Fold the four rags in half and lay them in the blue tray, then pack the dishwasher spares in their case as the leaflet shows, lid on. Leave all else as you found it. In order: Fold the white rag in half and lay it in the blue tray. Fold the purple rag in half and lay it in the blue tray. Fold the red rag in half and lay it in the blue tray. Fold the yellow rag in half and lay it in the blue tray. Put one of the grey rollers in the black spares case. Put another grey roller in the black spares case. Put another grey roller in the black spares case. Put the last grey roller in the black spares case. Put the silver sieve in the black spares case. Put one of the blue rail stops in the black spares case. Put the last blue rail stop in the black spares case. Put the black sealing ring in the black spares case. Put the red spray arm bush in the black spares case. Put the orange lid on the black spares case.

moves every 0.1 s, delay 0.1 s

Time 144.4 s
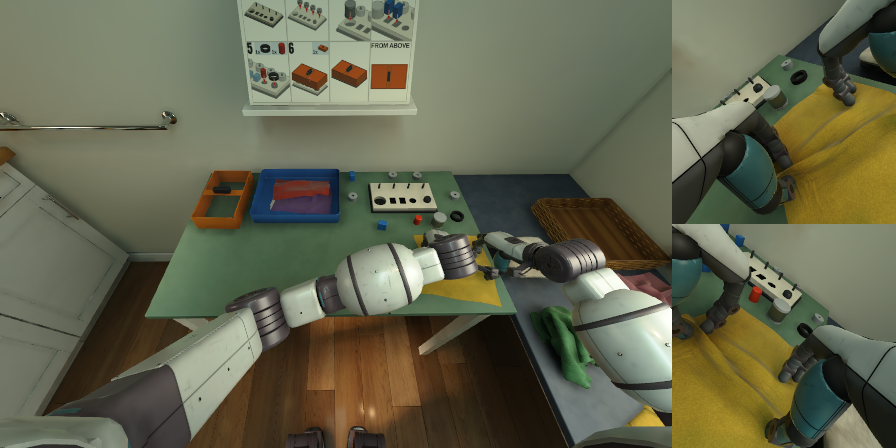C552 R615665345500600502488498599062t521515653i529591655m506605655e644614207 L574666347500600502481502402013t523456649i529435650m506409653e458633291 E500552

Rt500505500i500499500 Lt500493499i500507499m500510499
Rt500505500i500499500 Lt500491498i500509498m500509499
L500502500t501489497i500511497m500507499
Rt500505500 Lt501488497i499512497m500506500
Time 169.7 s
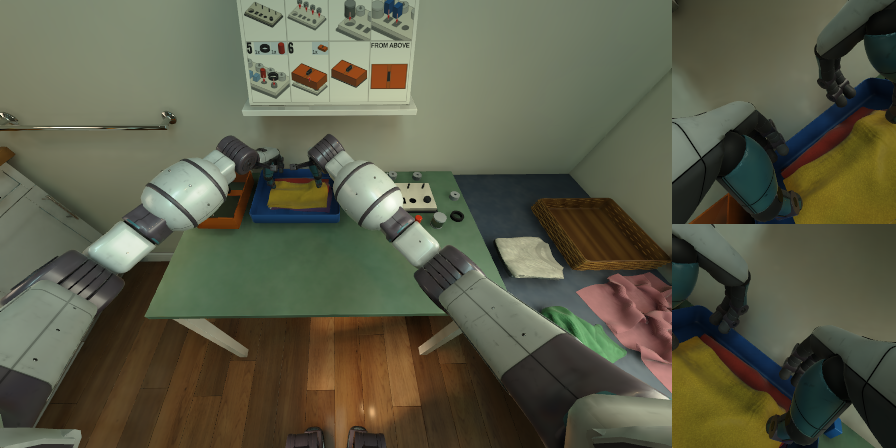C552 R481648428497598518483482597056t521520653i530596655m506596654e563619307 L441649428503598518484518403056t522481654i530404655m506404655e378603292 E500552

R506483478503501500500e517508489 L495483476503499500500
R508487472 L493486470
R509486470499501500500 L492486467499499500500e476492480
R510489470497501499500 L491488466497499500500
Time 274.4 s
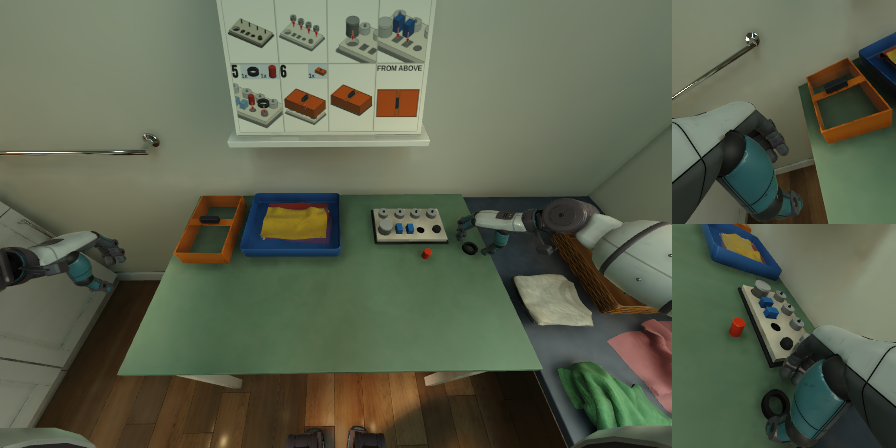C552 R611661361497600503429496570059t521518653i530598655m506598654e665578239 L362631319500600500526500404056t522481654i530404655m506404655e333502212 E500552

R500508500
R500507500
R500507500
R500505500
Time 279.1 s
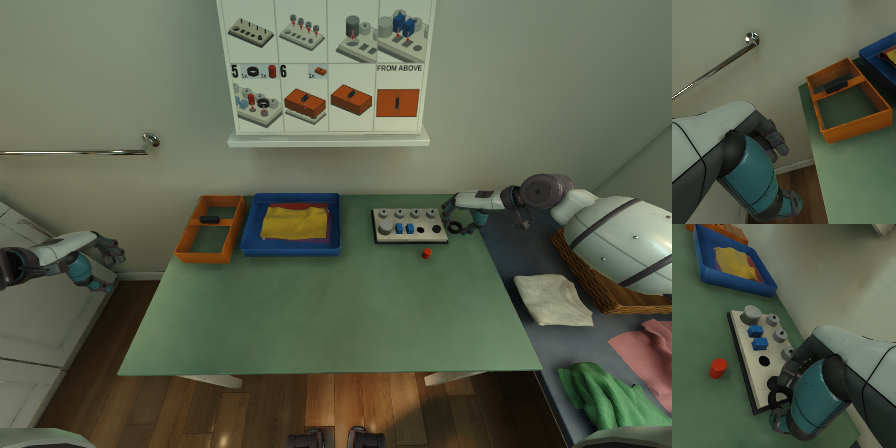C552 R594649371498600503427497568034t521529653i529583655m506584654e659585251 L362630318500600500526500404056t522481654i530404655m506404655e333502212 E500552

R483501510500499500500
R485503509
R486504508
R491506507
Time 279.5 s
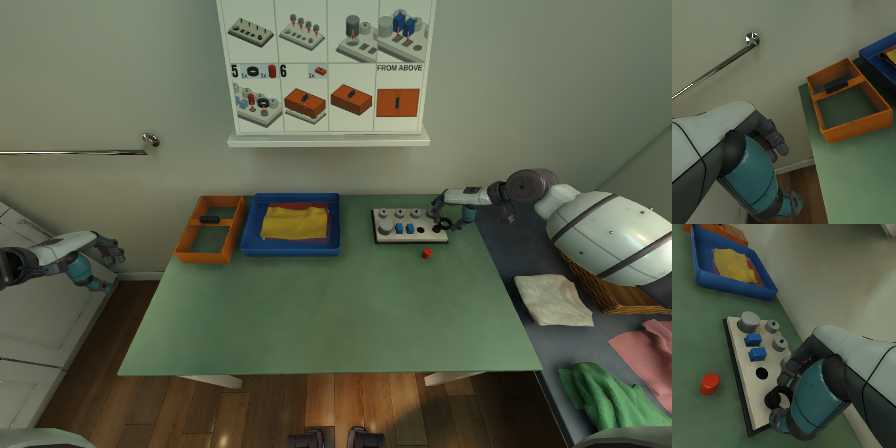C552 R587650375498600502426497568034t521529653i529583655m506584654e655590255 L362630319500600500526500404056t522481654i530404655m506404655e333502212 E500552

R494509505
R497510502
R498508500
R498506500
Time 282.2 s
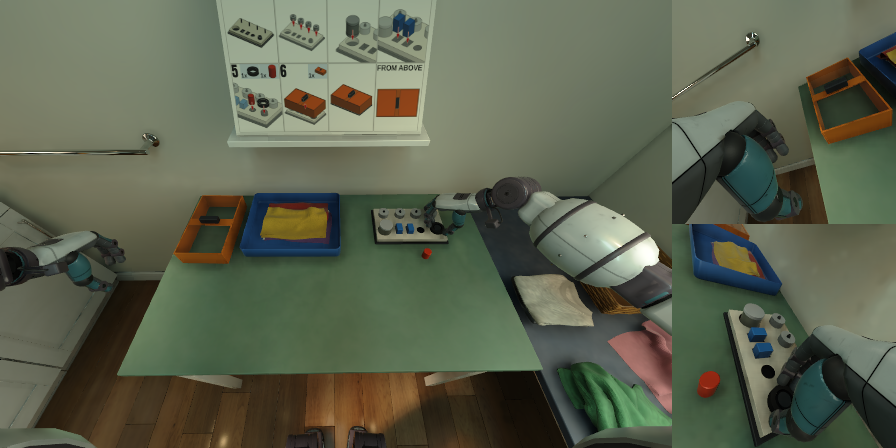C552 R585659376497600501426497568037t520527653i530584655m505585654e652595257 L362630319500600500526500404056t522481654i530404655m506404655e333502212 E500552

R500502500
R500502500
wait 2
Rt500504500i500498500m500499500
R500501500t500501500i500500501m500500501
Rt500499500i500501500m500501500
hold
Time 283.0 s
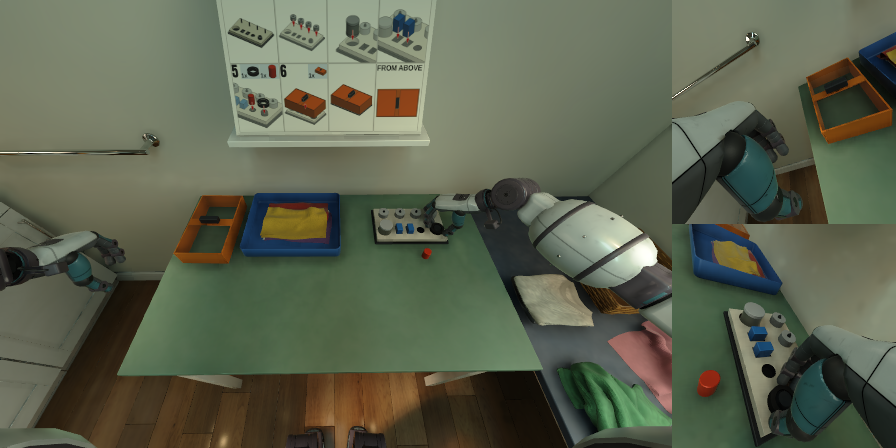C552 R585660376497600501426497568040t520525653i530585655m505587654e652595257 L362630319500600500526500404056t522481654i530404655m506404655e333502212 E500552

Ri500501499m500501499
Rt500499500i500502500m500502500
Rt500495500i500506500m500506500
Rt501493500i500509500m500507500
Ri500506500m501505500
Rt501495499i500502499m501501500
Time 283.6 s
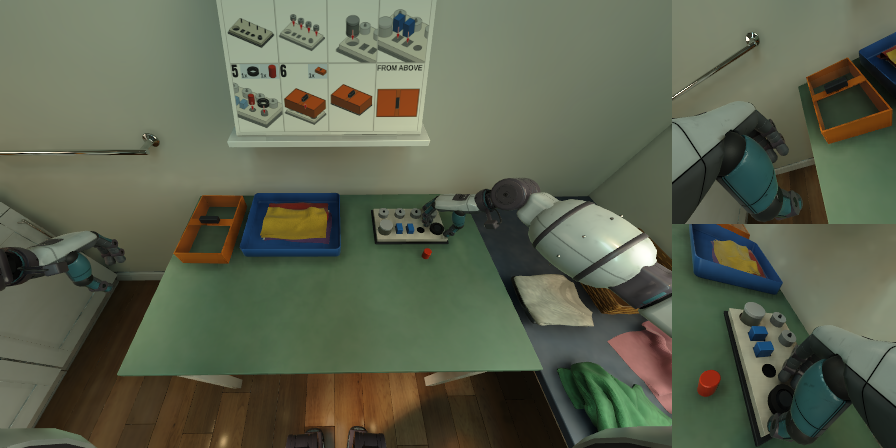C552 R585660376497600501426497568053t521520653i530594655m505594654e652595257 L362630319500600500526500404056t522481654i530404655m506404655e333502212 E500552

hold
Rt501499500
hold
Rt500502500
Rt500503500
R500499500
hold
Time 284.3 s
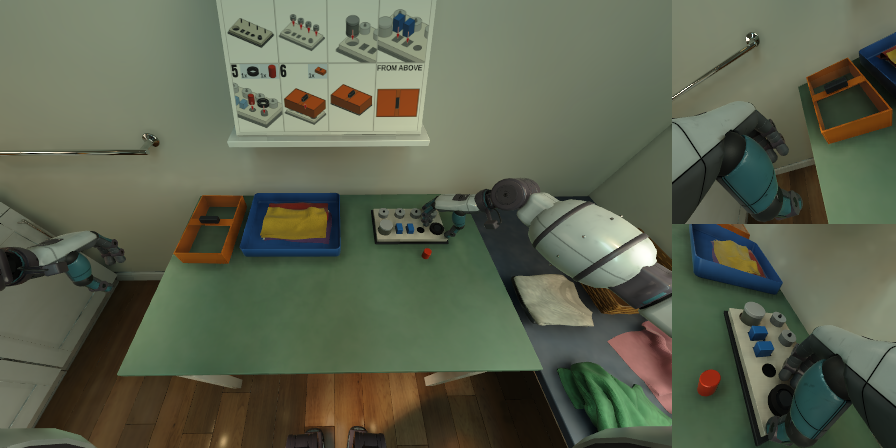C552 R585660376497600501426497568053t522520653i530593654m506593654e652595257 L362630319500600500526500404056t522481654i530404655m506404655e333502212 E500552

Rt500501500
R500497500t500502500
R500493499
R499486498500501500500
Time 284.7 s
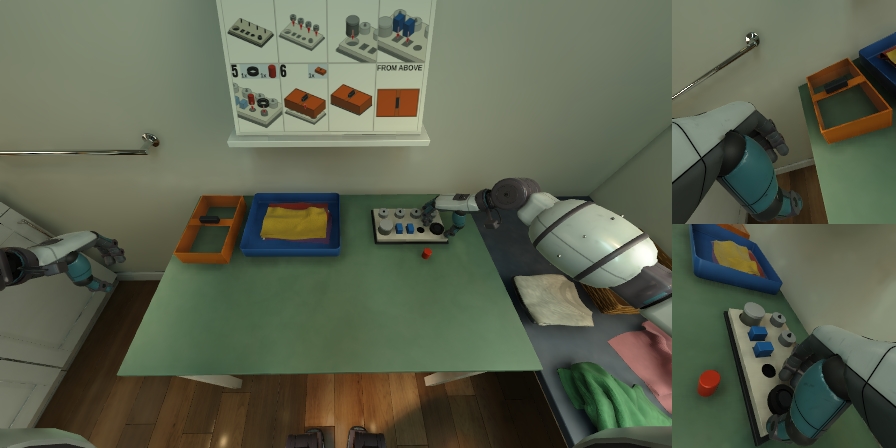C552 R585659376497600501426497568051t522521653i530593654m506593654e652594257 L362630319500600500526500404056t522481654i530404655m506404655e333502212 E500552

R498481497500503500500
R496480494500507500500
R493484490501510499500
R491489486501512499500
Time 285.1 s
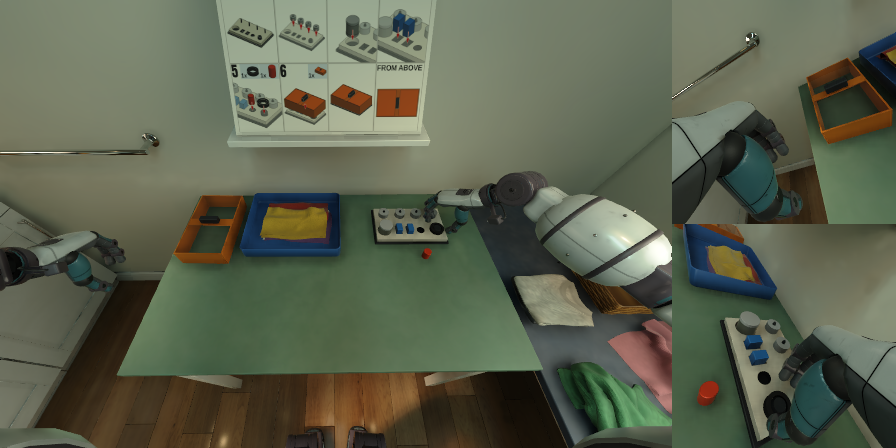C552 R584652374497600501431497572051t522522653i530593654m506593654e655591254 L362630319500600500526500404056t522481654i530404655m506404655e333502212 E500552

R490493485501514499500
R490497484501514500500
R490498484501514500500
R490499484501514500500
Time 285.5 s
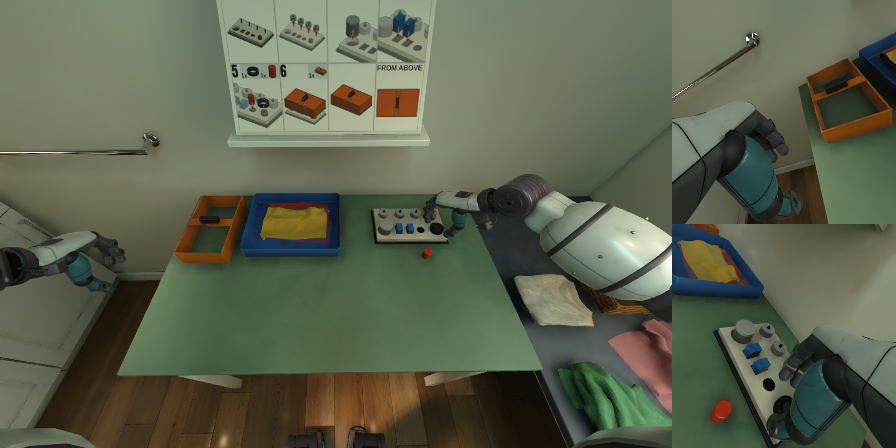C552 R581649368498600503446496584051t522522653i530593654m506593654e658589248 L362630319500600500526500404056t522481654i530404655m506404655e333502212 E500552

R489500483500514500500
R489501483500514500500
R489501483501515500500
R490502483501515500500
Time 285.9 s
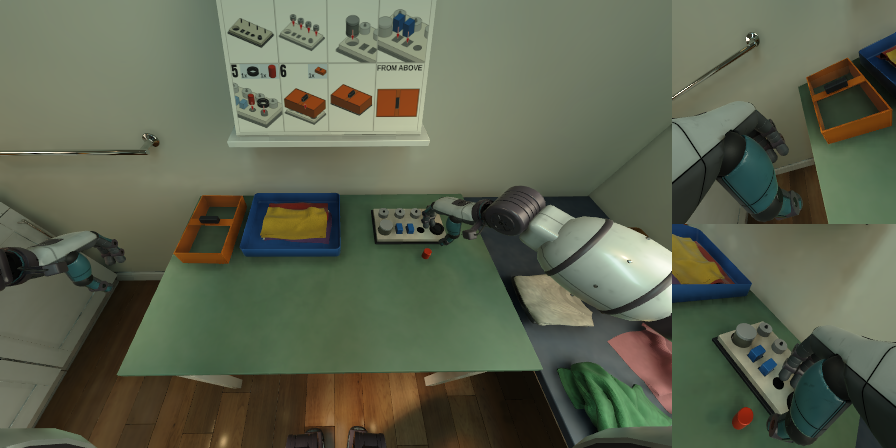C552 R576649362498600504465496594051t522522653i530593654m506593654e657593243 L362630319500600500526500404056t522481654i530404655m506404655e333502212 E500552

R490505483500514500500
R492509486500513499500
R493515490500512499500
R495519493500509499500e491516494
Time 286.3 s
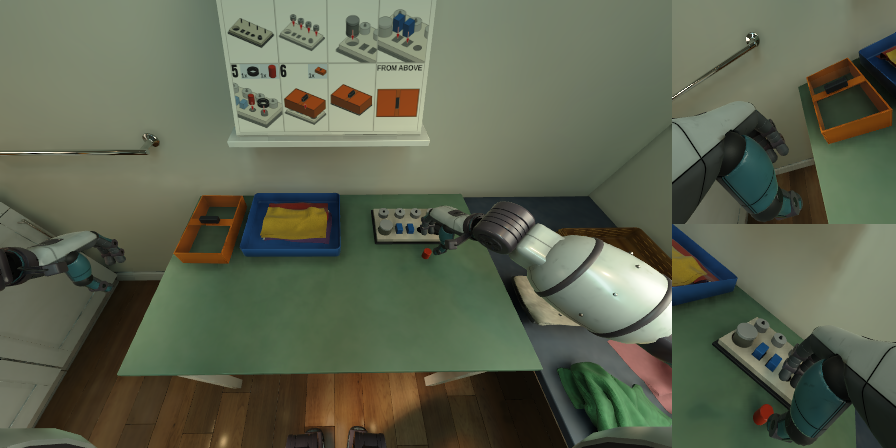C552 R573651355499600505484495599051t522522653i530593654m506593654e654600239 L362630319500600500526500404056t522481654i530404655m506404655e333502212 E500552

R497519496
R500517499
R500516500500500500500
R500512500
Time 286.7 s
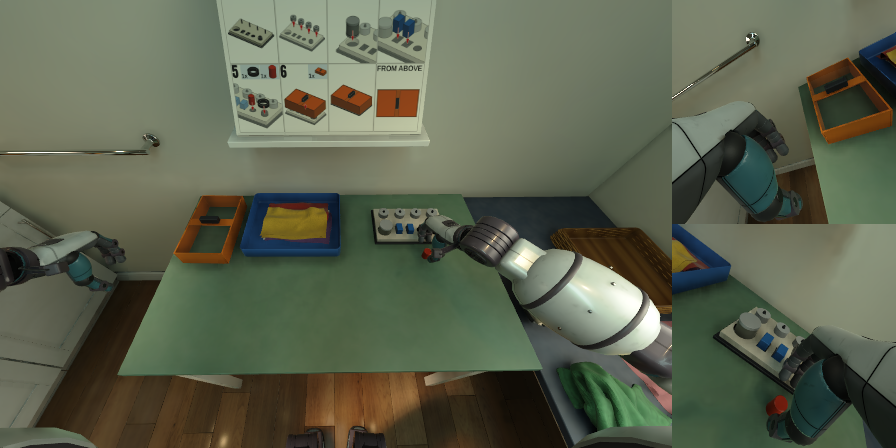C552 R572659354500600505490495599051t522522653i530593654m506593654e652604238 L362631319500600500526500404056t522481654i530404655m506404655e333502212 E500552

R499508500
R500505500
hold
hold
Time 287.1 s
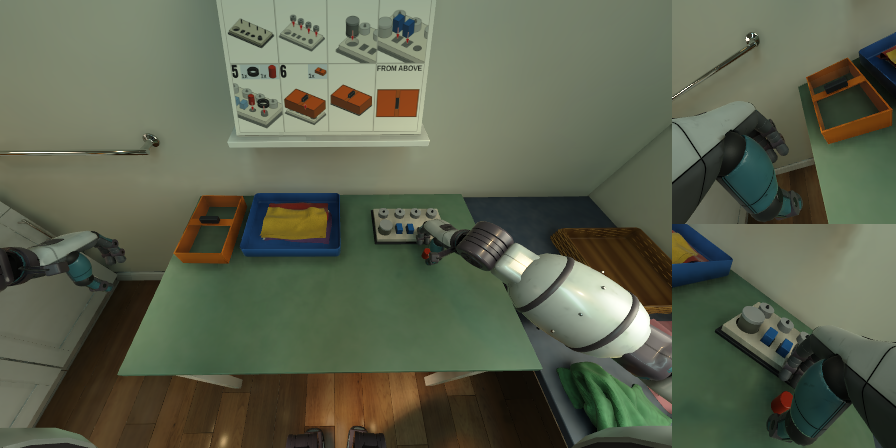C552 R572662354500600505490495599051t522522653i530593654m506593654e651605238 L362631319500600500526500404056t522481654i530404655m506404655e333502212 E500552

hold
Rt500503500i500497500m500497500
R501500500t500506500i500494500m500493500
Rt500509500i500491500m500490500
R501499500t499511500i500490500m500489500
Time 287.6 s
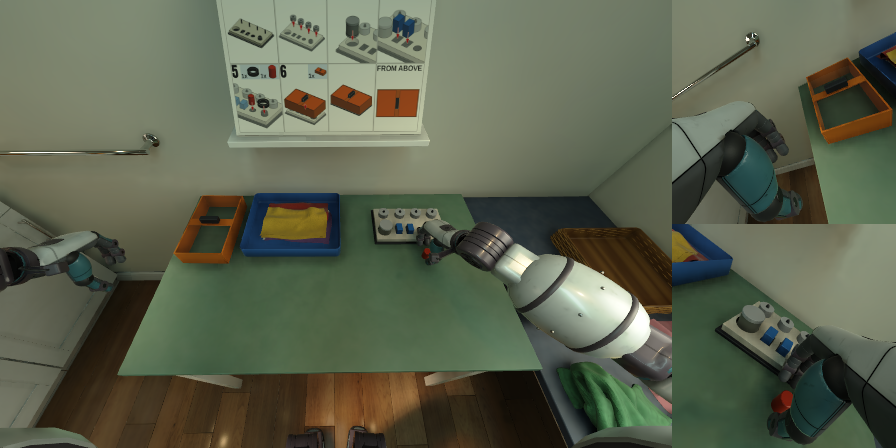C552 R572662354500600505490495599042t522526653i530589654m506588654e651604237 L362631319500600500526500404056t522481654i530404655m506404655e333502212 E500552

Rt499510500i500489500m500489500
Rt500509500i500489500m500490500
Rt500509500i500491500m500495500
Rt500499500i500496500m500499500
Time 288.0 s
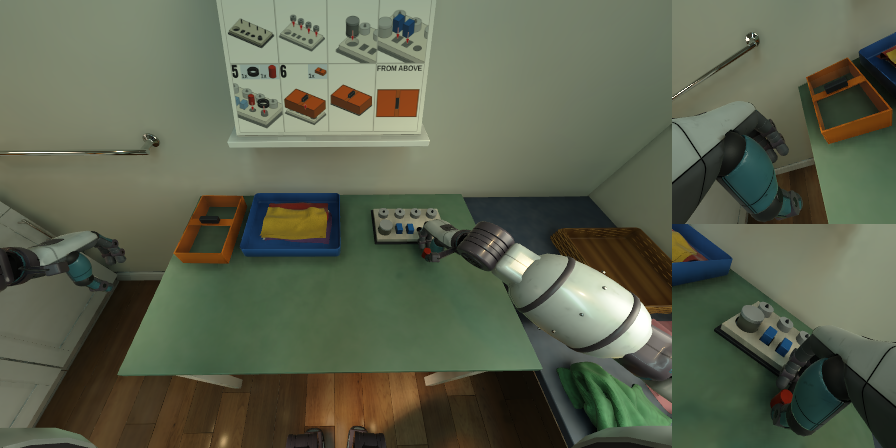C552 R572662354500600505490495599017t521537653i530575655m506575655e651604237 L362631319500600500526500404056t522481654i530404655m506404655e333502212 E500552

Rt500501499i500500499m500498499
Rt501505498i500498499m500497499
Rt501508498i500497499m500497499
hold
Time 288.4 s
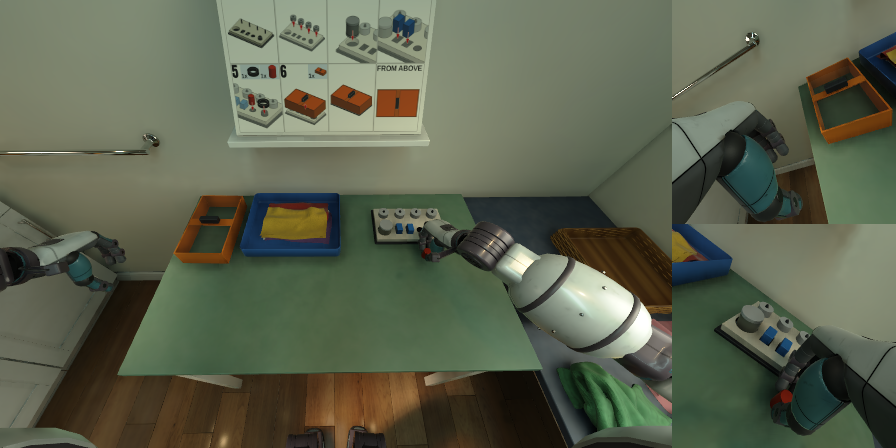C552 R572662354500600505490495599016t522538653i530574654m506575655e651604237 L362631319500600500526500404056t522481654i530404655m506404655e333502212 E500552

Rm500497499
hold
hold
hold
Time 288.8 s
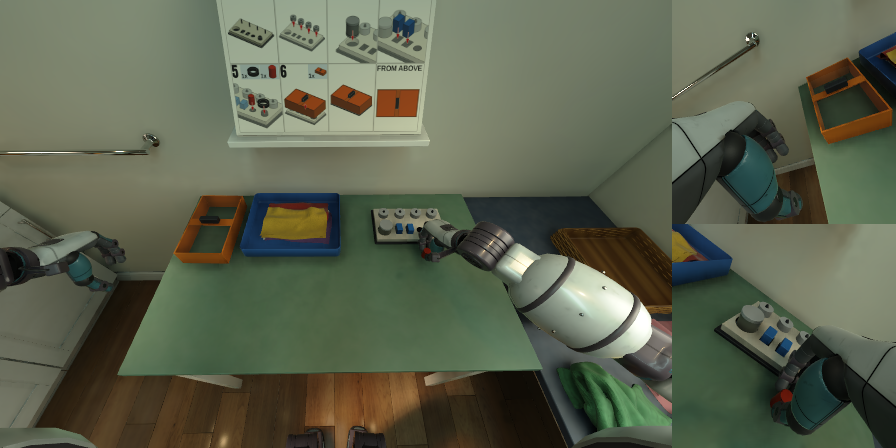C552 R572662354500600505490495599016t522538653i530574654m506575655e651604237 L362631319500600500526500404056t522481654i530404655m506404655e333502212 E500552

hold
R500498500
R500496500
R500493501
R500491501
R500488501
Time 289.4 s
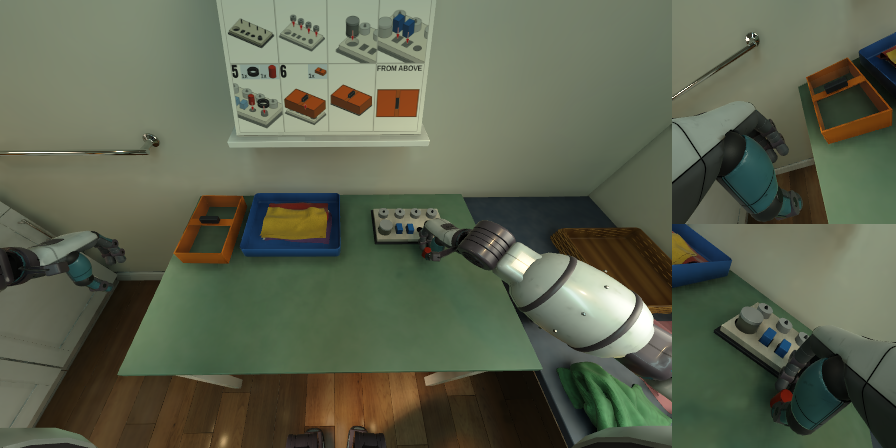C552 R572660354500600505490495599016t522538653i530574654m506575655e652603238 L362631319500600500526500404056t522481654i530404655m506404655e333502212 E500552

R500486502
R500484504
R500483507
R499486511
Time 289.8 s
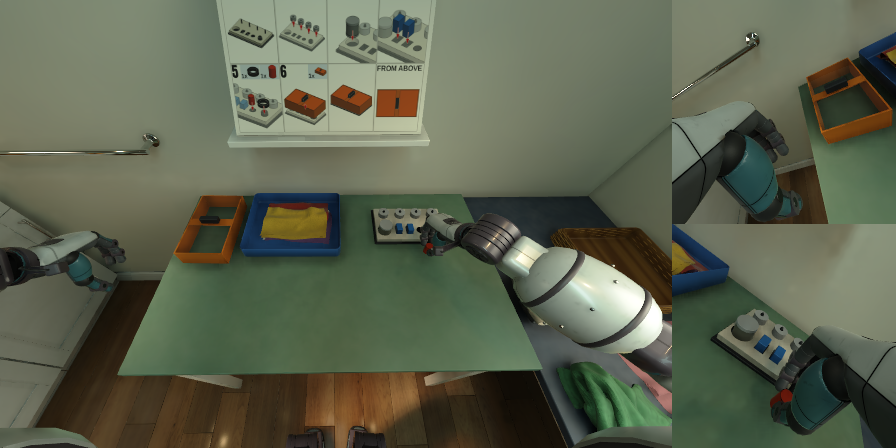C552 R572654355500600505490495599016t522538653i530574654m506575655e652602240 L362631319500600500526500404056t522481654i530404655m506404655e333502212 E500552

R499490516
R500495519
R500497520
R500498520
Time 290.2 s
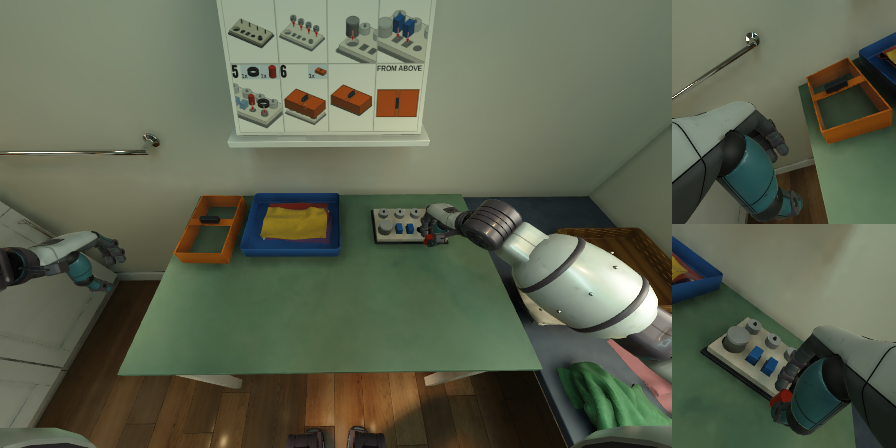C552 R572651362499600505490495599016t522538653i530574654m506575655e650604246 L362631319500600500526500404056t522481654i530404655m506404655e333502212 E500552

R499499520
R499500519
R500501519
R500502518
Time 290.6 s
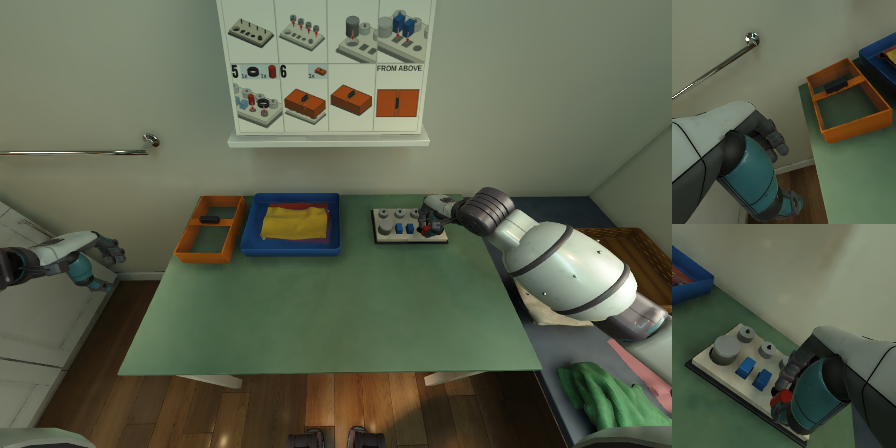C552 R572650370500600505490495599016t522538653i530574654m506575655e646606251 L362631319500600500526500404056t522481654i530404655m506404655e333502212 E500552

R500504515
R500506511
R500508508
R500509504
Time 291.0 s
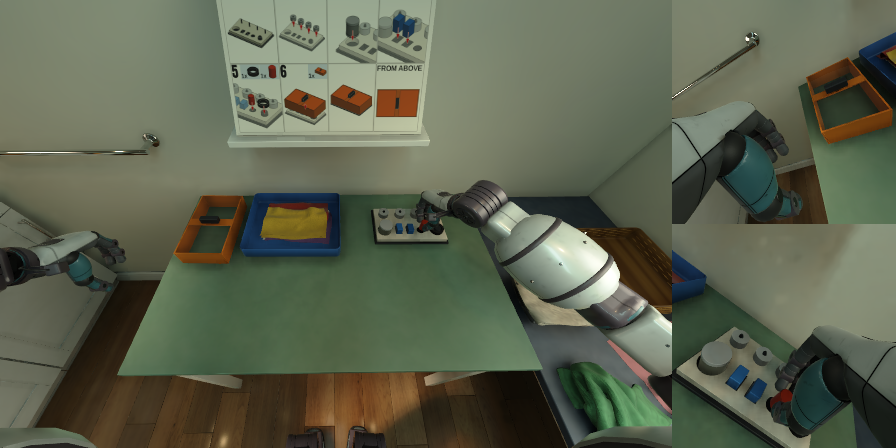C552 R572652376500600505490495599016t522538653i530574654m506575655e643609254 L362631319500600500526500404056t522481654i530404655m506404655e333502212 E500552

R500508502
R500506501e501500500
R500504500
R500502500t499506499i499496499m500496499
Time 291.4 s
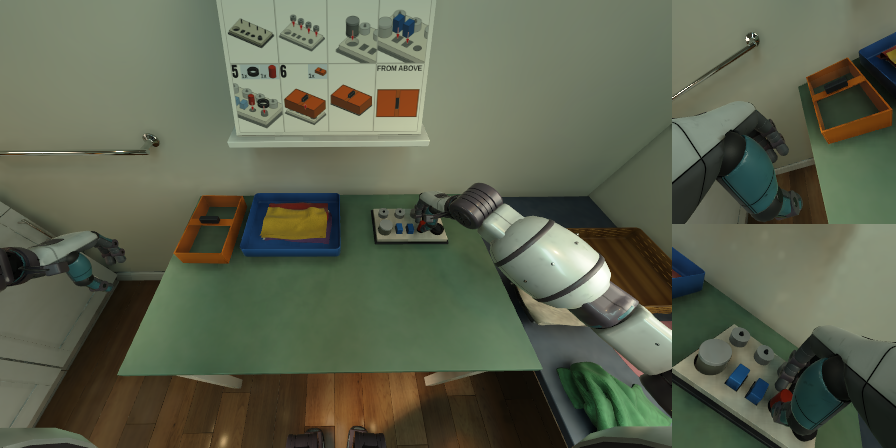C552 R572655377500600505490495599016t522538653i530574654m506575655e643609255 L362630319500600500526500404056t522481654i530404655m506404655e333502212 E500552

hold
hold
hold
R500500500501500499500
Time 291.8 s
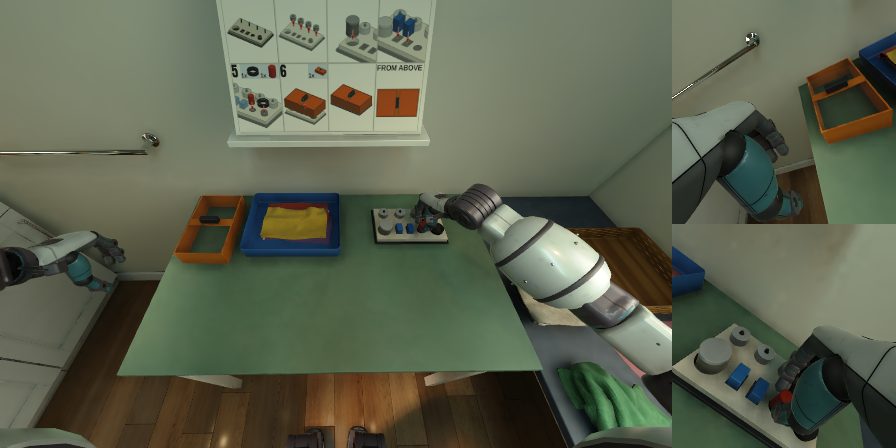C552 R572655377500600505490495599016t521538653i529573654m505574655e643609255 L362630319500600500526500404056t522481654i530404655m506404655e333502212 E500552

hold
R500501499502500498500
R500502499502500498500
R500504499
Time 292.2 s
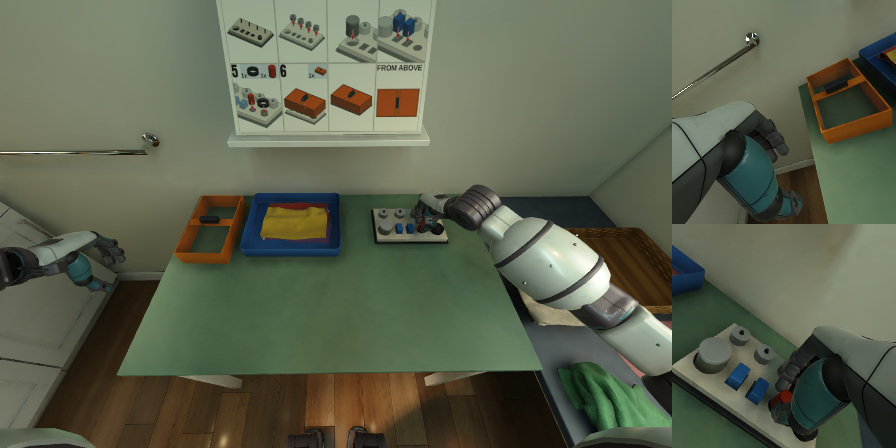C552 R572655376502600507490493599016t521538653i529573654m505574655e643609254 L362630319500600500526500404056t522481654i530404655m506404655e333502212 E500552

R500504500
R500504500
R500504500
hold
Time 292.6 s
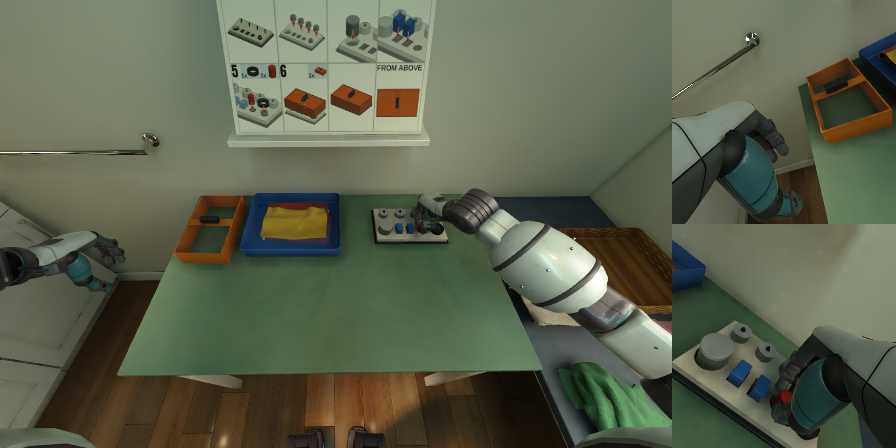C552 R572657376502600508490493599016t521538653i529573654m505574655e643610253 L362630319500600500526500404056t522481654i530404655m506404655e333502212 E500552

hold
hold
R500502500
R500504500
R500505500
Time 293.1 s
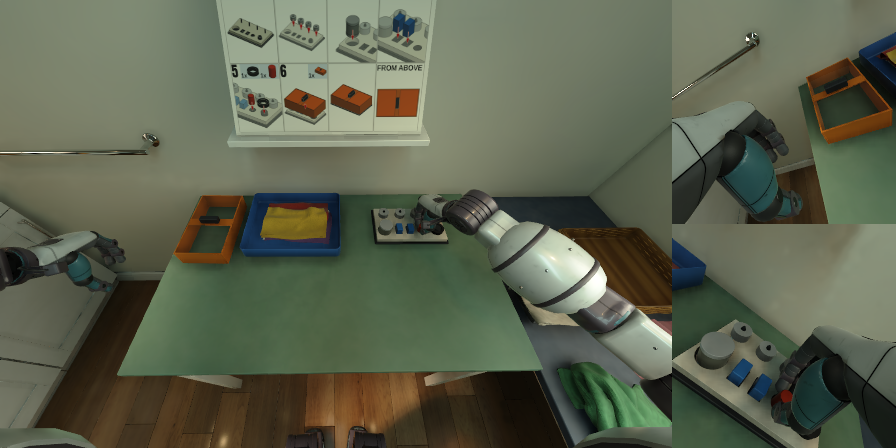C552 R572658376502600508490493599016t521538653i529573654m505574655e643610253 L362630319500600500526500404056t522481654i530404655m506404655e333502212 E500552

R500504500
R500503500
R500502500
hold
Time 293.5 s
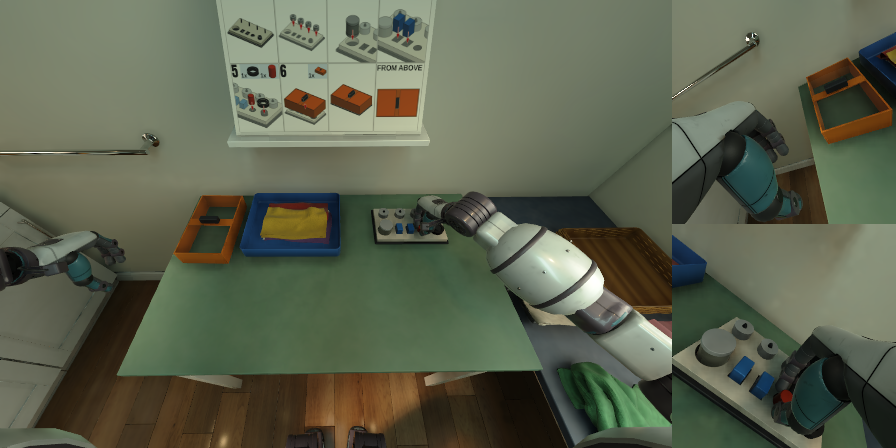C552 R572659377502600508490493599015t521538653i529573654m505574655e642611253 L362630319500600500526500404056t522481654i530404655m506404655e333502212 E500552

hold
Rt500503499i500499499m500498499
Rt500499500i500499500m500499500
Ri500501500m500501500
Rt500499500
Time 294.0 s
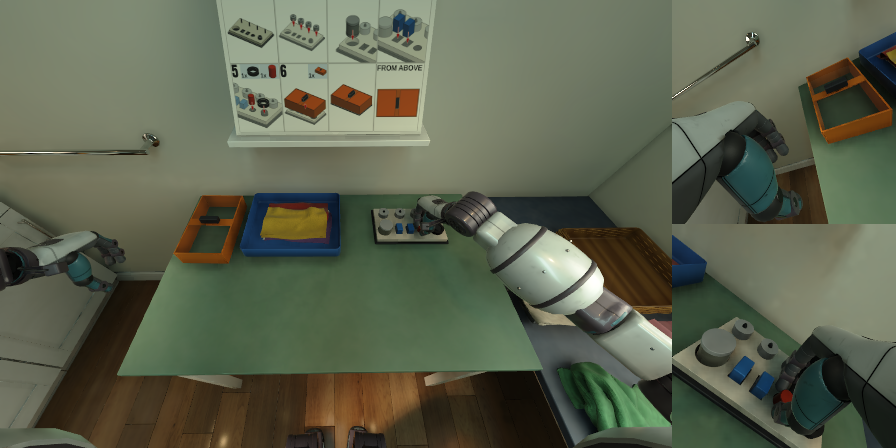C552 R572659377502600508490493599017t521537653i529574654m505575655e642611253 L362630319500600500526500404056t522481654i530404655m506404655e333502212 E500552

Rt500498500i500501500m500501500
Ri500501500m500501500
Rt500495501i500504500m500504500
Rt500494501i500504500
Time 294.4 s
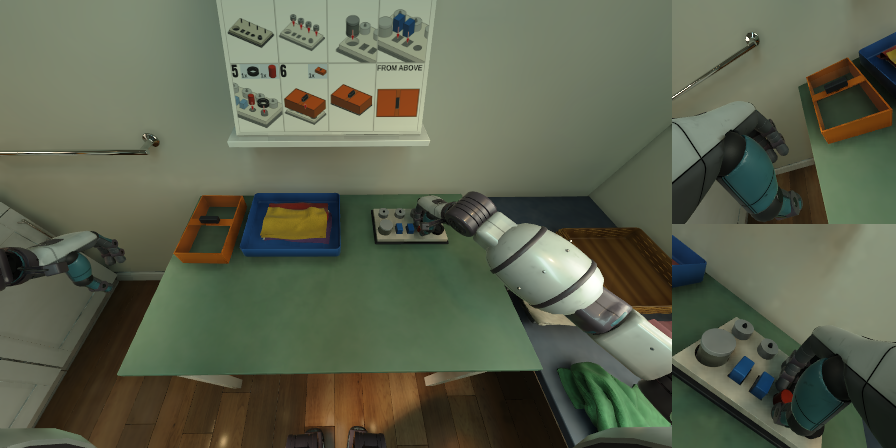C552 R572659377502600508490493599019t521537653i529576654m505576655e642611253 L362630319500600500526500404056t522481654i530404655m506404655e333502212 E500552

Rt500493501
Rt500494500i500501500
Rt500495500i500499500
Rt500496500m500499500
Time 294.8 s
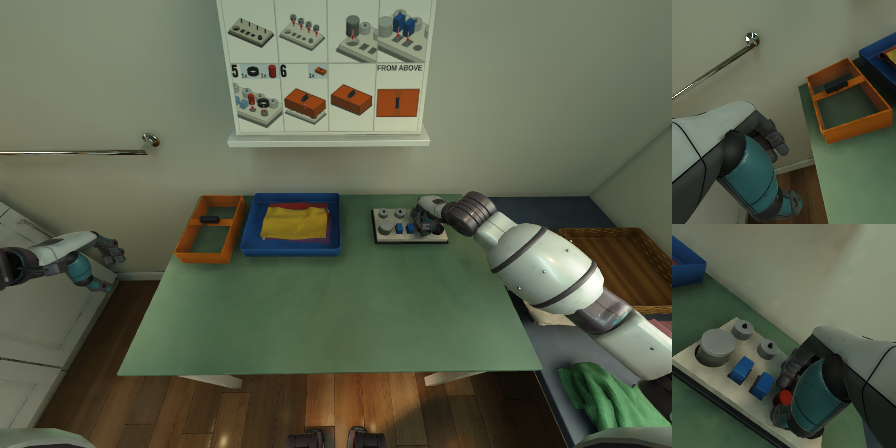C552 R572659377502600508490493599026t521533653i529579654m505580655e642611253 L362630319500600500526500404056t522481654i530404655m506404655e333502212 E500552

R500501500
hold
R499495499
R499485499
R495471498t500501501i500502500m500502500
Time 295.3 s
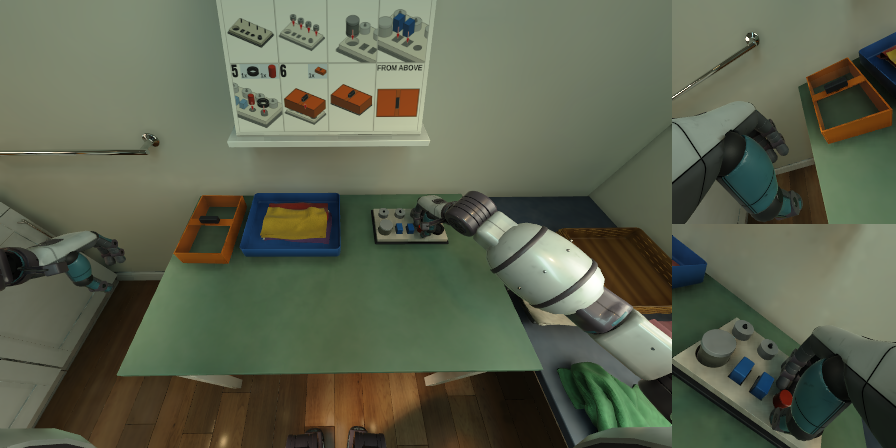C552 R571657376502600508490493599028t521530653i529578654m505579655e643610253 L362630318500600500526500404056t522481654i530404655m506404655e333502212 E500552

R489461495499500501500t500504500m500502499
R478461491t501505500
R466470489498500501500
R455480489498501501500t500503500e481512521
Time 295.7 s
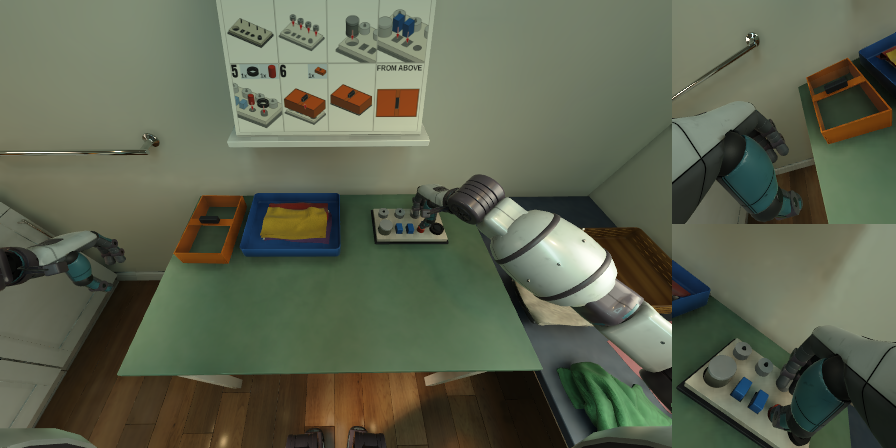C552 R563642373501600507490493599026t521534653i529580654m505581654e641609258 L362630319500600500526500404056t522481654i530404655m506404655e333502212 E500552

R450487491e474516524
R449491493e470519524
R448495493499501500500e466521524
R448495494e464520525
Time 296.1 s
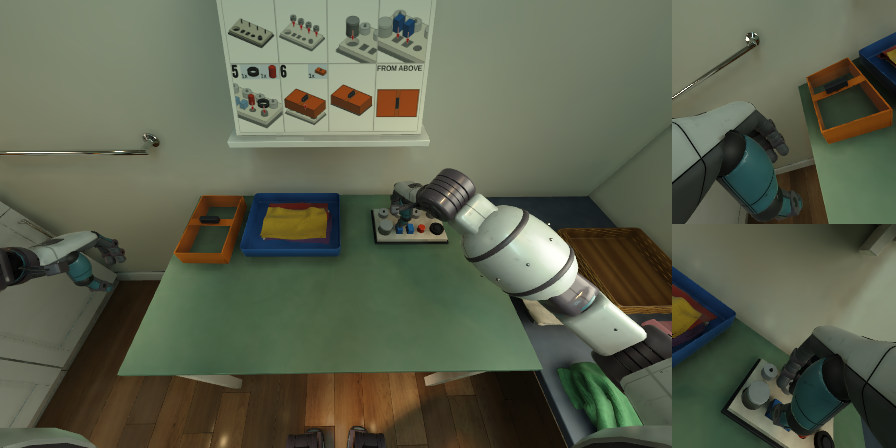C552 R543638369500600505492495600024t521536653i529580654m505581654e630617267 L362631319500600500526500404056t522481654i530404655m506404655e333502212 E500552

R448495494500501500500e462519524
R448496494500501500500e460518523
R448497495e459516523
R448496497500501500500e457514524
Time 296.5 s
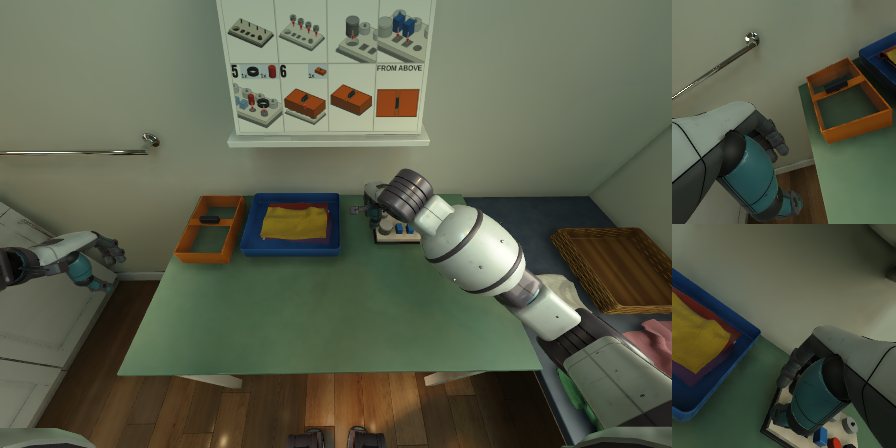C552 R521636367500600505493495600024t521536653i529580654m505581654e613624277 L362630319500600500526500404056t522481654i530404655m506404655e333502212 E500552

R448497497e456513523
R448497497500501500500e455511522
R448498498500501500500e455508520
R448498499500501500500e454506519
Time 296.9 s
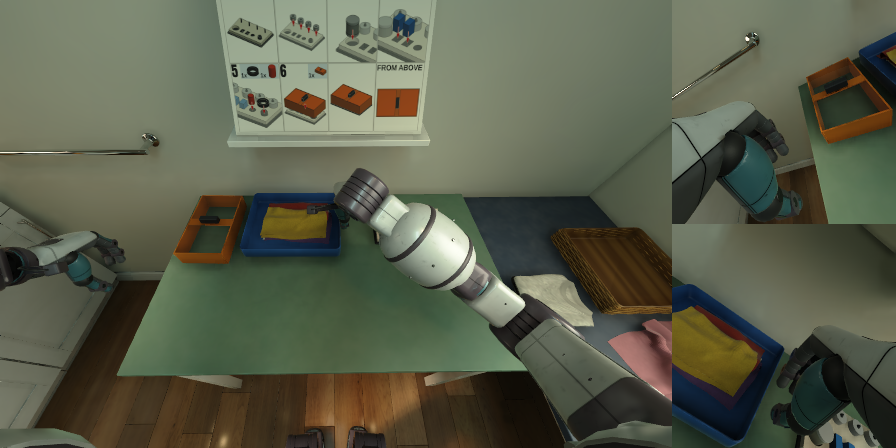C552 R500635366500600505495495600024t521536653i529580654m505581654e595629286 L362630319500600500526500404056t522481654i530404655m506404655e333502212 E500552

R448498499500501500500e454505518
R448499500e453504517
R448499501500501500500e453501516
R448499502e453499514
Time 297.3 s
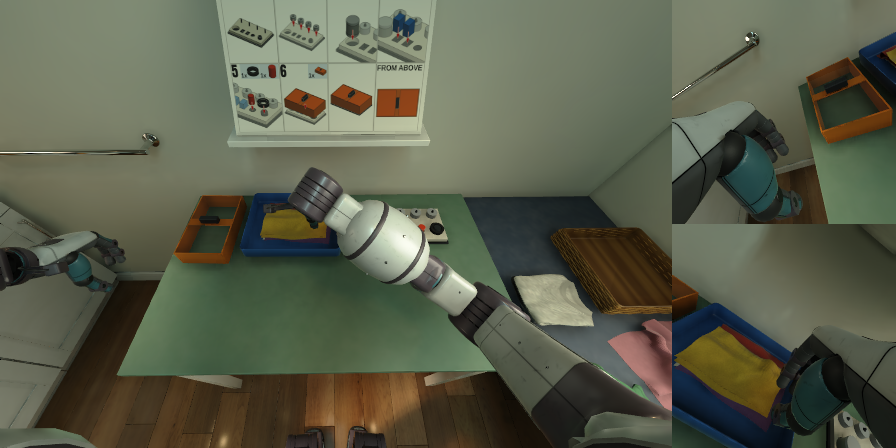C552 R478635365500600505497495600024t521536653i529580654m505581654e575630293 L362630319500600500526500404056t522481654i530404655m506404655e333502212 E500552

R448499502501501500500e454498513
R448500502e454497512
R448499503e454495511
R448499504500501500500e454493509
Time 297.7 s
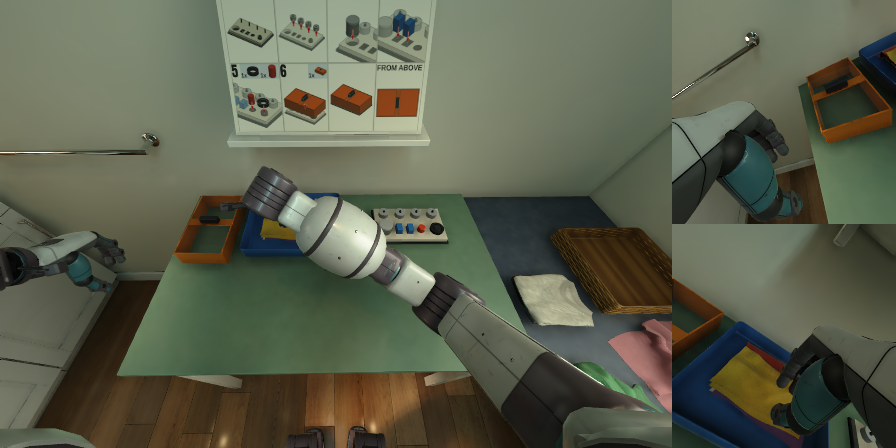C552 R457634366501600505498495600024t521536653i529580654m505581654e556628298 L362630318500600500526500404056t522481654i530404655m506404655e333502212 E500552

R448500504e454491508
R448500505501501501500e460484514
R448502505e470472525
R449501507e474460534
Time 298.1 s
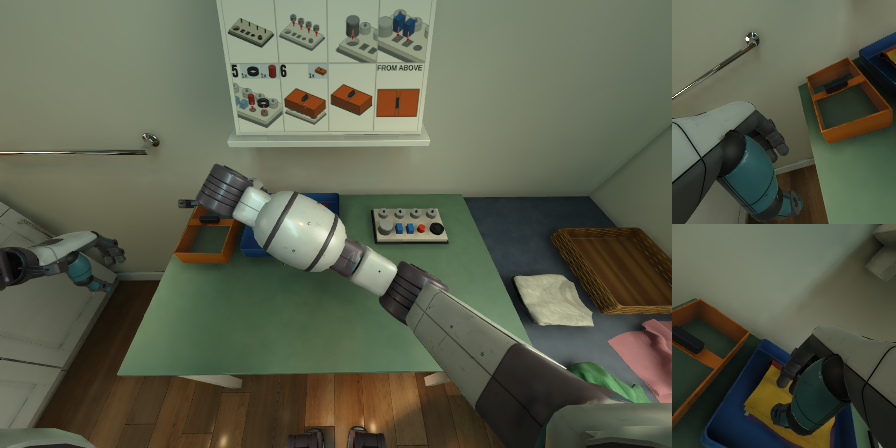C552 R435635368501600505499495600024t521536653i529580654m505581654e539621305 L362630319500600500526500404056t522481654i530404655m506404655e333502212 E500552

R450502508500501501500e473454535
R450504508500501501500e470453531
R450506509e466452527
R453506510500500501500e465454521
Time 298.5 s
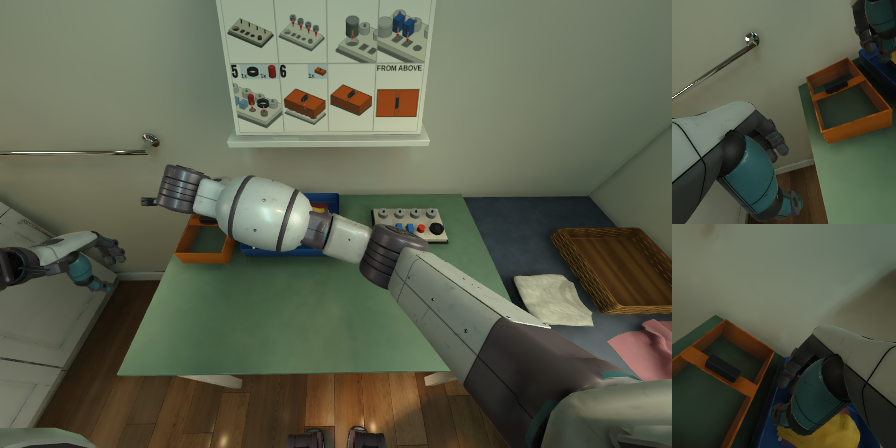C552 R414636371501600505500495600024t521536653i529580654m505581654e525602317 L362631319500600500526500404056t522481654i530404655m506404655e333502212 E500552

R458507511e466458515
R466507511e470465509
R473507511e475472505
R479506509e480479503
